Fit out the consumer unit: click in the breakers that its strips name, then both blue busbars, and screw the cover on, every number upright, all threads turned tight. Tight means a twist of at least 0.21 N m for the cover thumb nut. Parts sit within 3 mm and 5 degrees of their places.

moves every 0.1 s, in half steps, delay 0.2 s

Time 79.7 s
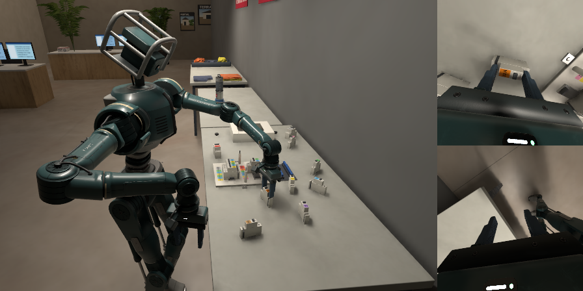C525 R475656407499600500402499517058e404589387 L551679505498600501465499594044e510604563

hold
hold
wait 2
L500478500
L498452503
L498420515500492500500
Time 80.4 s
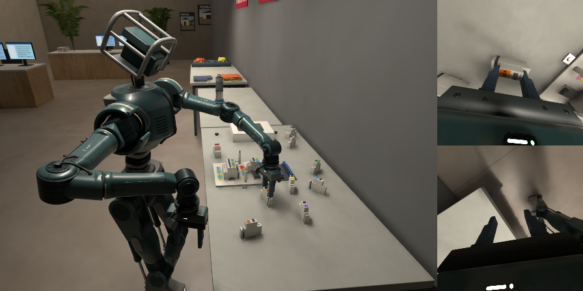C525 R475656407499600500402499517058e404589387 L551679505498600501465499594043e510604563

L496406533500482500500
L492408566500466500500
L489430597502452501500
L489458618501440503500
L487482624499434502500
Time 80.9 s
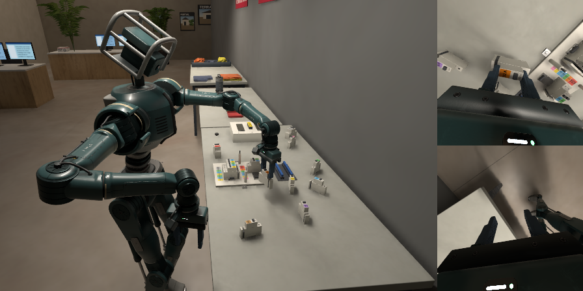C525 R475656407499600500402499517058e404589387 L550657518499600501444499583043e513591582

L486496630499430502500
L486500630499432502500
L486500630500432500500
L486500625500434500500
L488500615502438501500
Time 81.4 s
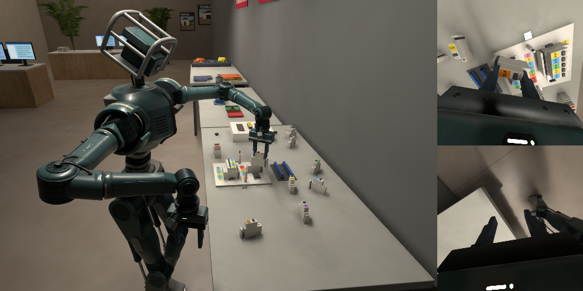C525 R475656407499600500402499517058e404589387 L546655552499600499407499536043e504589613

L489500597501448503500
L493500573500462500500
L495500551500474500500
L496500526500486500500
hold
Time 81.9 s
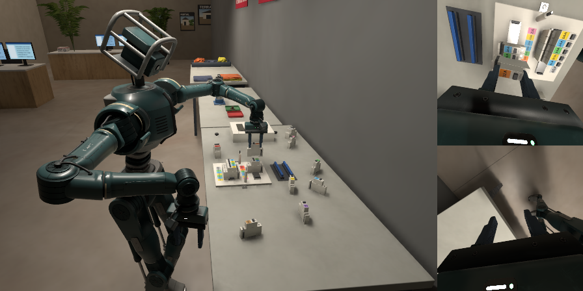C525 R475656407499600500402499517058e404589387 L543655575499600499400499493043e492589629

hold
hold
hold
L502510501500498500500
L500524500
L501542498
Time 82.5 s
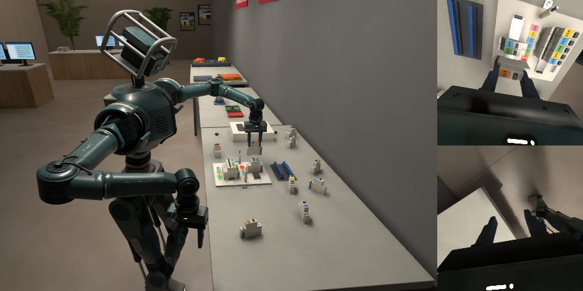C525 R475656407499600500402499517058e404589387 L543655576499600499400499491043e492589630

L501554498
L499560497e509514489
L499556497
L500546496
L499538497
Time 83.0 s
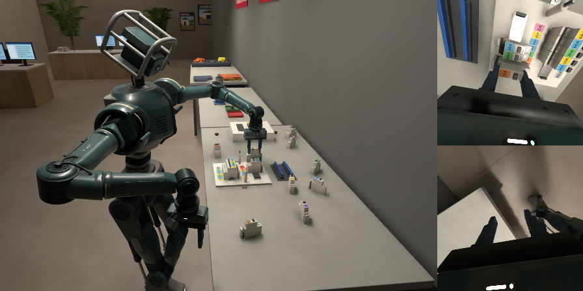C525 R475656407499600500402499517058e404589387 L543668576499600499400499490043e493593628

L500532500
L500530500
L500530500
L499538502
L499538502
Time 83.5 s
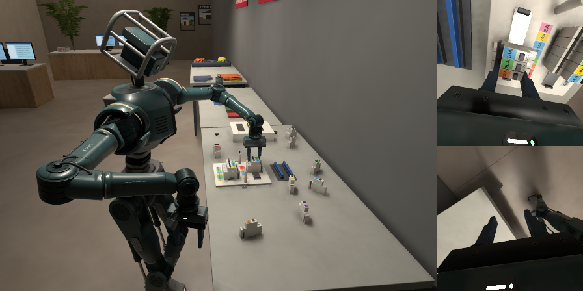C525 R474656407499600500402499517058e404589387 L543675576499600499400499490043e494596626

L499534502
L499518502
L499500502
L499496502
hold
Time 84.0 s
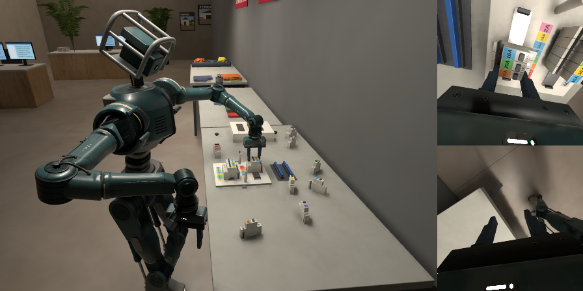C525 R474657406499600500402499517058e404589387 L543676576499600499400499490043e494596626

hold
hold
L500496500500500500515
hold
hold
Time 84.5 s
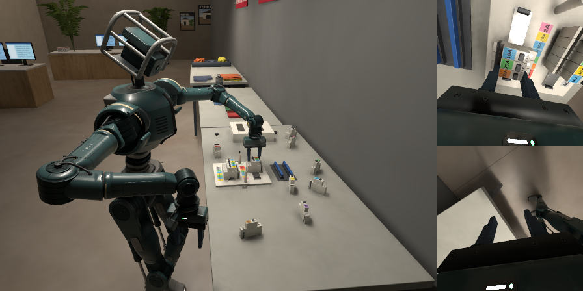C525 R475656407499600500402499517058e404589387 L543675576499600499400499490043e494596627

hold
L500496500
L499476502
L493454507500506500500
L469446530500528500500
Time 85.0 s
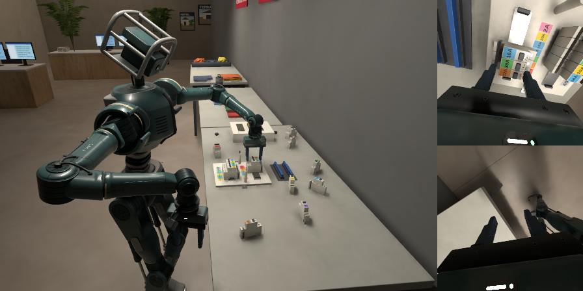C525 R475656407499600500402499517058e404589387 L543674576499600499400499490058e494595627

L442454556500552500500
L419476577500570500500
L408494589502582501500
L403502593502586501500
L403502593502588501500
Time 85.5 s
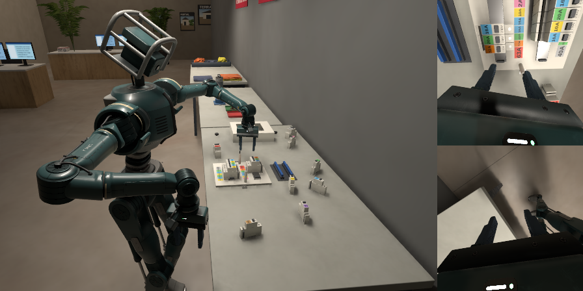C525 R475656407499600500402499517058e404589387 L529664589500600499405500531058e476591643

L403502593500588500500
L405504592500586500500
L414506583502578501500
L426510570502568501500e399490511
L454524544502544501500e443498505
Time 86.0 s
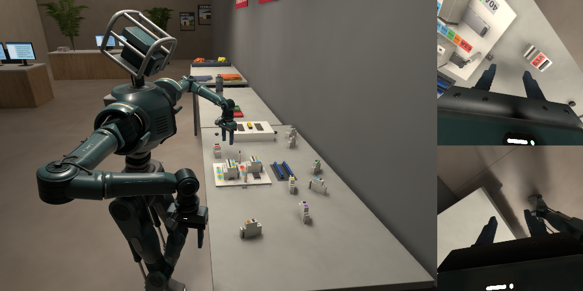C525 R475656407499600500402499517058e404589387 L506664611500600500449500586058e448588653

L478534524500522500500
L495524509499508502500
hold
hold
hold
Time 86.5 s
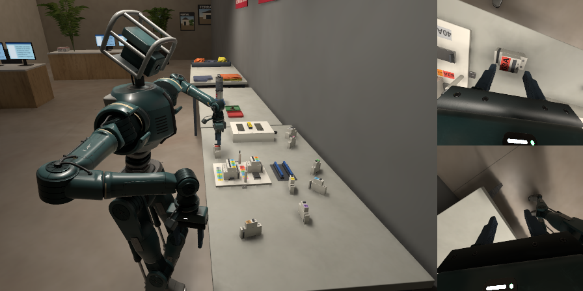C525 R475656407499600500402499517058e404589387 L495669621499600500482500598058e435587654

L500500500
L500502500
L497518498502498501500
L492536497
L492542497502498501500
L498538499502498501474
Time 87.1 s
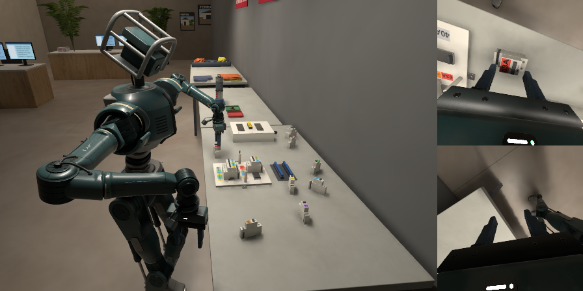C525 R475656407499600500402499517058e404589387 L494673621498600500482499598058e436587654

L501526498
L500512500
hold
hold
L497482501500500500490
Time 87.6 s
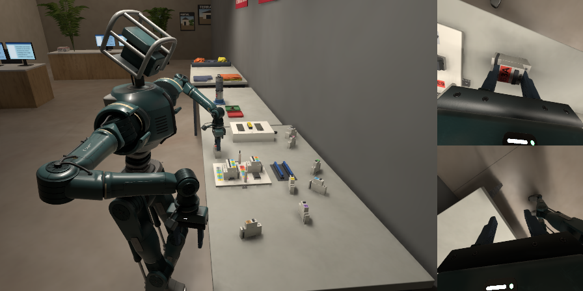C525 R475656407499600500402499517058e404589387 L494678621498600501481498598043e440587654

L500456500
L506424494498496499500
L515404488500488500500e481502500
L537402471500468500500e516510501
L559414454500450500500
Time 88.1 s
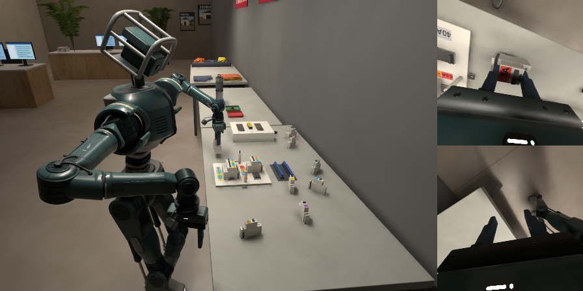C525 R475656407499600500402499517058e404589387 L494667620498600501478499598043e436586654

L578440438500434500500
L589468428500422500500
L595488422500416500500
L598496422500414500500
L596498425500416500500e613500450
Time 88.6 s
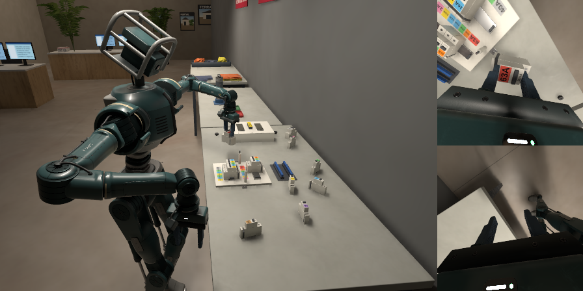C525 R475656407499600500402499517058e404589387 L516651603497600500424498566043e460588650

L593498426499418497500e603496444
L584498432499426497500e587496443
L571502443501438498500
L548512464501458498500
L525522482500476500500
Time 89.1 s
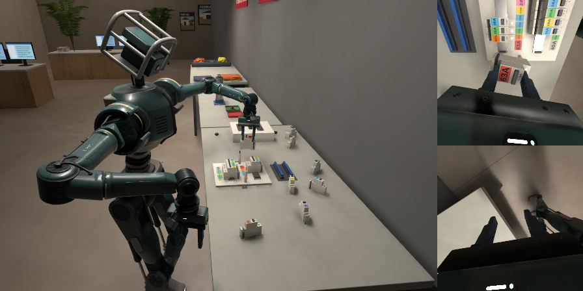C525 R475656407499600500402499517058e404589387 L539651585498600500400498502043e486588635

L509518496498490499500
hold
hold
L500498500
L500500500
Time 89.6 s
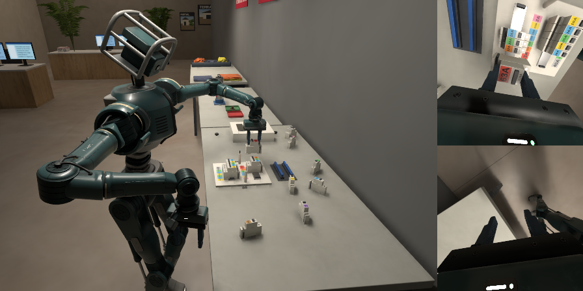C525 R475656407499600500402499517058e404589387 L542654582498600499400498491043e489589633

L500508500
L498520499500498500500
L498540499
L499554497
L499550497
L501538498498500499500
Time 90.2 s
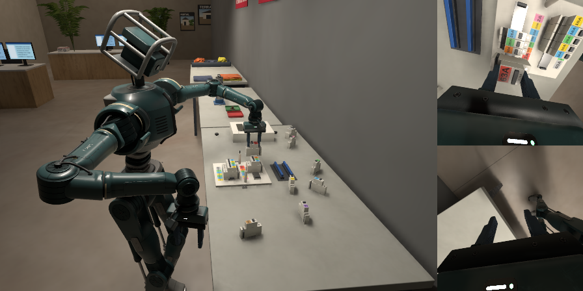C525 R475656407499600500402499517058e404589387 L542661582498600499400498490043e489592632

L501526498
L499516497
L499508497
L500502500
hold
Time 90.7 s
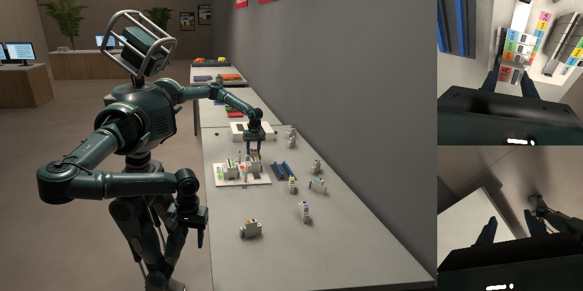C525 R475656407499600500402499517058e404589387 L542669582499600499400499490043e490595631

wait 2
L500500500
L500504500
L500516500
L500528500
L500532500
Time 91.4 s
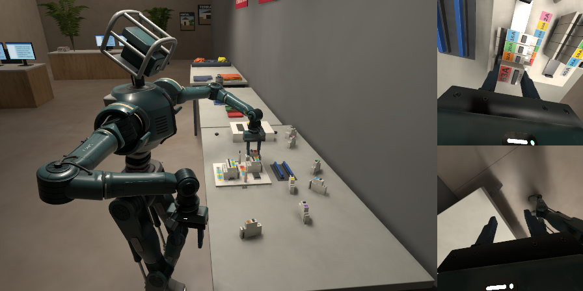C525 R475656407499600500402499517058e404589387 L542670582499600499400499490043e490595631

L500530500
L500530500
L500536500
L500538500
L499534502
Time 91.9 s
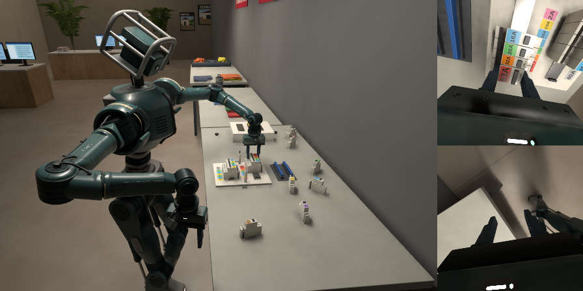C525 R474656406499600500402499517058e404589387 L542675582499600499400499490043e491597629

L499516502
L499498502
L500494500
Le504490498
hold
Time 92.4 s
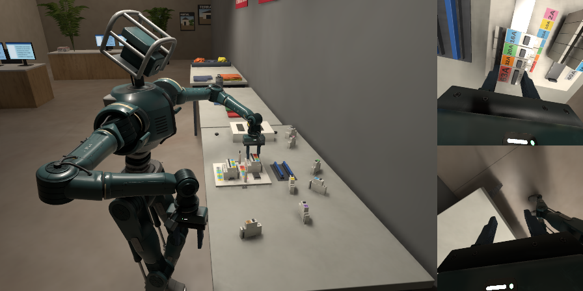C525 R475657407499600500402499517058e404589387 L542675582499600499400499491043e490597630

hold
L500494500499500502515
hold
hold
L499502502500500500500
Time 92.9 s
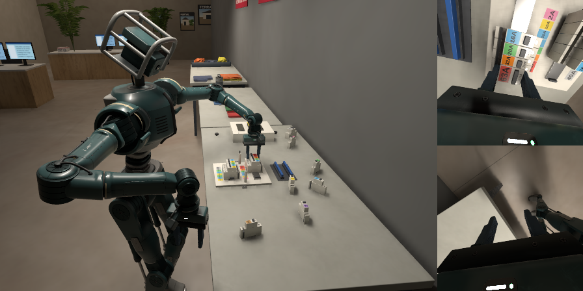C525 R475656407499600500402499517058e404589387 L542674582499600499400499490054e491596630

L499500502
L500486500
L500468500
L500454500
L498450499
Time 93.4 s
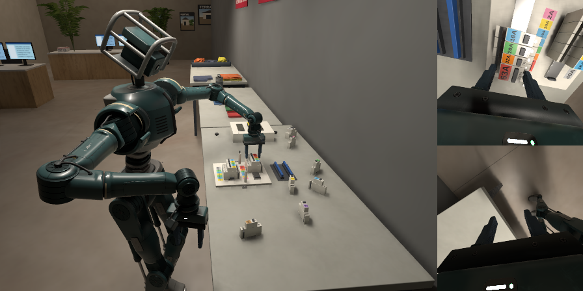C525 R475656407499600500402499517058e404589387 L542672582499600499400498490058e490595631

L500456500
L500468500
L500482500
hold
hold
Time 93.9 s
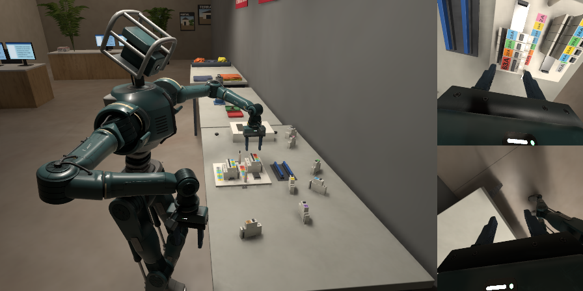C525 R475656407499600500402499517058e404589387 L542662582499600499400499490058e489592632

hold
B500501498
B498503493
B496506485
B494509477
B492512469
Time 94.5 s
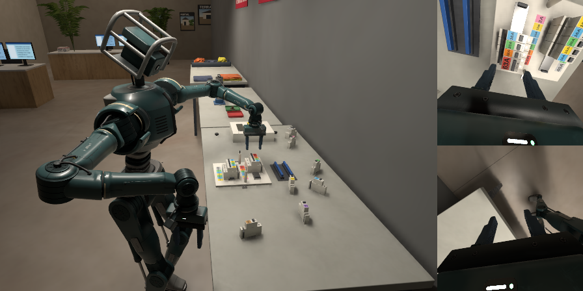C525 R474656407499600500402499518058e402589388 L543661581498600499400498491058e490592632

B490515461
B488518455
B486521448
B485524442
B484526435
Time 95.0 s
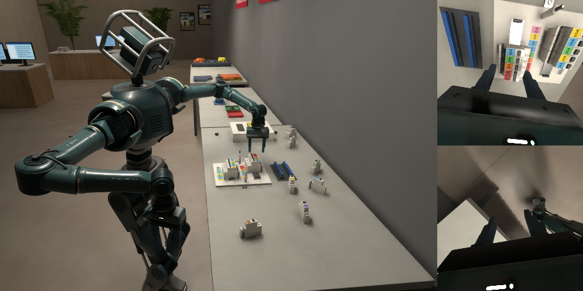C525 R453656408499600500405499532058e377589401 L546661571498600499400498505058e503592628

B483528430
B482530426
B481531423
B480532420
B480533418
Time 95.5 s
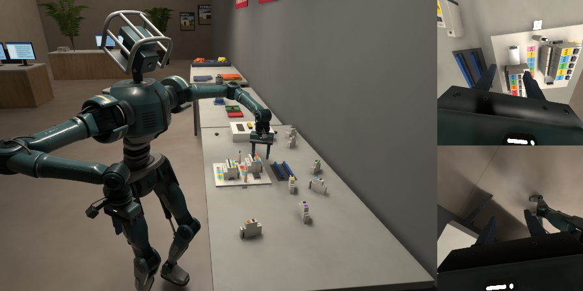C525 R418656418499600501416499555058e341589432 L549661552498600499405498530058e522592618

B480535415
B480535415
B480534416
B480533417
L500500500 B480533418
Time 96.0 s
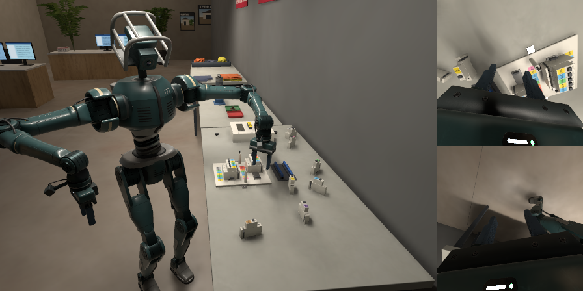C525 R380656442499600501437499578058e311589478 L546661529498600500419498558058e540592600

B480532420
B481531423
B482530427
B483528432
B484525437
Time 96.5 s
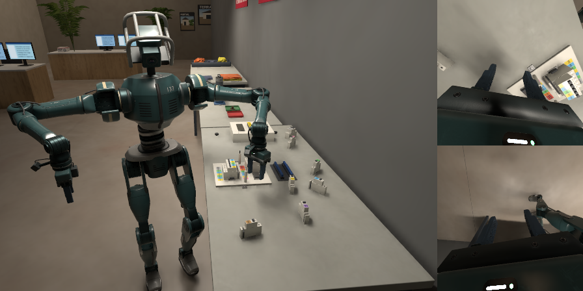C525 R352656474500600501463499593058e297589528 L536661509498600501439498579058e552592579

B486522443
B488520450
B489517457
B490514464
B492511471
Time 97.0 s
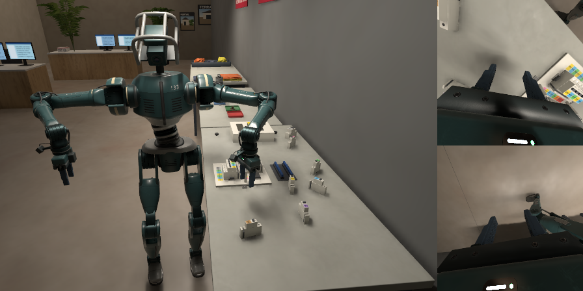C525 R338656502500600501483499599058e296589565 L526661497498600501458498591058e556592562

B495508479
B497505486
hold
hold
hold
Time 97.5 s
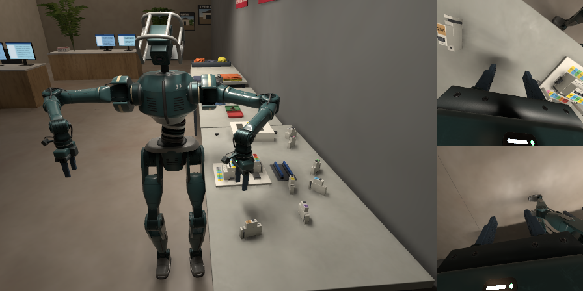C525 R335656513500600501492499600058e297589577 L521661492498600501466498594058e556592556

L522502506500498500500 B500500499
L546502517500494500500
L575504527500490500500
L595506533500488500500
L611506538500486500500
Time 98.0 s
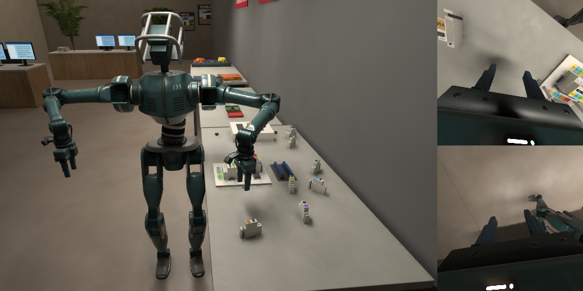C525 R334656513500600501492499600058e297589577 L527662495498600501463498593058e559592562

L617506539501484498500
L619508543501484498500
L622508542501484498500
L620506541498486499500
L617506542498486499500
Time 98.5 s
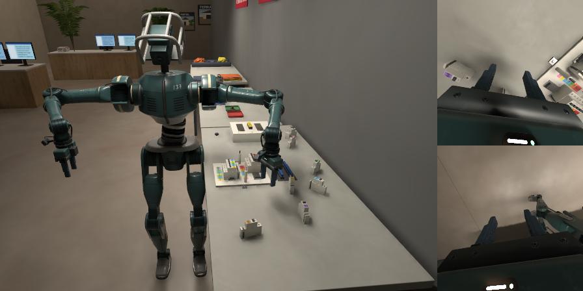C525 R334656513500600501492499600058e297589577 L557663505499600501451498587058e564591578

L619508543501484498500
L619508540501484498500
L620508541501484498500
L616506541501486498500
L604506536501488498500
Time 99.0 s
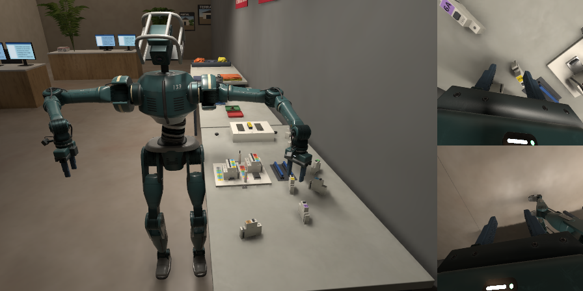C525 R334656513500600501492499600058e297589577 L589665517499600501439499579058e566591584

L585506529498488499500e498502473
L562510522499492497500
L539514513499494497500
L517512506
L506504501
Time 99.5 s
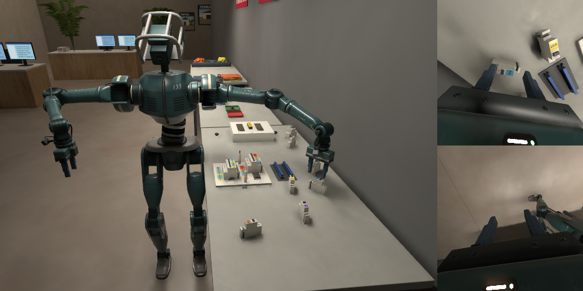C525 R334656513500600501492499600058e297588577 L612667525500600501431499573058e564593578

hold
hold
L505512503
L512524507
L509534508
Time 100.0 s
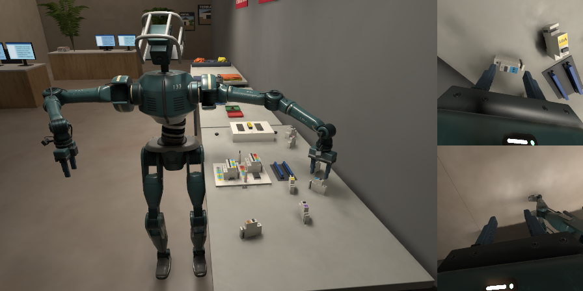C525 R334656513500600501492499600058e297588577 L614669526500600501430499572058e564593577

L503536502
L500534500
L498528499500500500474
L500518500
L500510500
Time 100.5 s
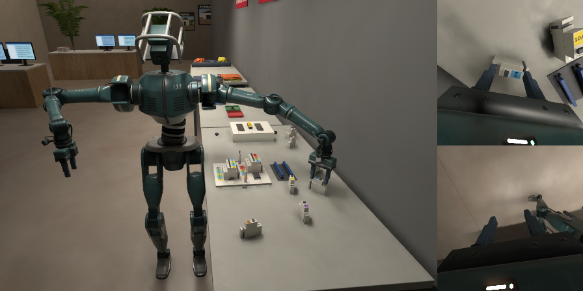C525 R334656513500600501492499600058e297588577 L615677527500600501430499572058e563597574

hold
hold
hold
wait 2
L502480501
L499454502500502500500
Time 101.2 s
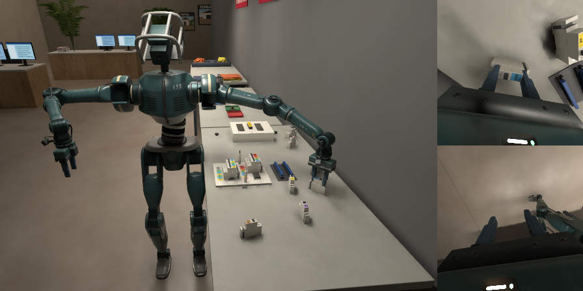C525 R334656513500600501492499600058e297588577 L615678527500600501430499572043e562598573

L489422507500510500500
L473404514500524500500
L451410526500546500500
L431432535500564500500
L415454542502580501500
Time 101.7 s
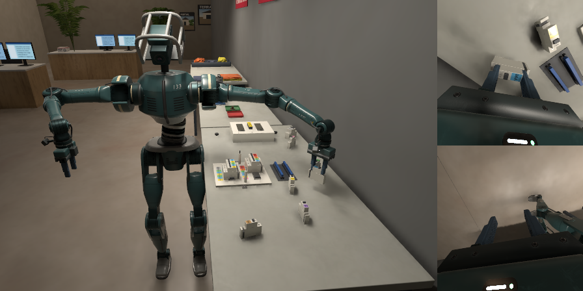C525 R334656513500600501492499600058e297588577 L609660529501600501445499583043e566589588

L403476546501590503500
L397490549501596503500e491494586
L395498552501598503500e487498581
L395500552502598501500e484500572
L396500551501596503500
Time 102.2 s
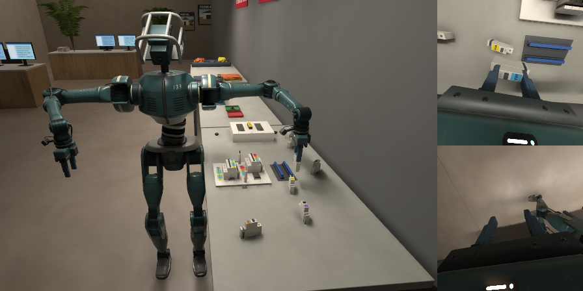C525 R334657513500600501492499600058e297589577 L587653540501600501514499599043e565587608

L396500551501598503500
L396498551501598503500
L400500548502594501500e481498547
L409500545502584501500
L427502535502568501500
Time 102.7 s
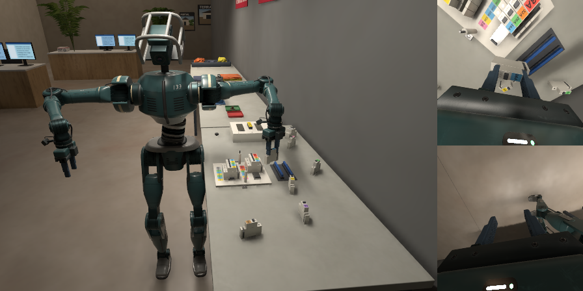C525 R334656513500600501492499600058e297589577 L558652555501600501589499546042e559585628

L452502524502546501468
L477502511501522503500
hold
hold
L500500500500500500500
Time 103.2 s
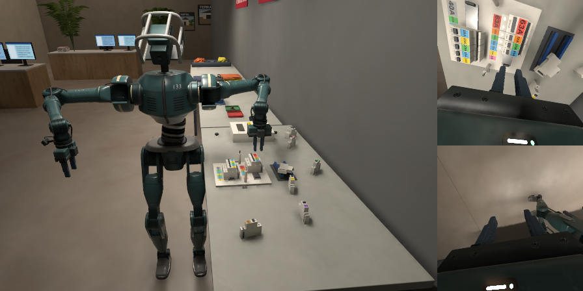C525 R334656513500600501492499600058e297588577 L547653560500600501599500511011e557584632

hold
L502500501500498500540
L519506500504488500540
L539512501511476502540
L564518499520460505540
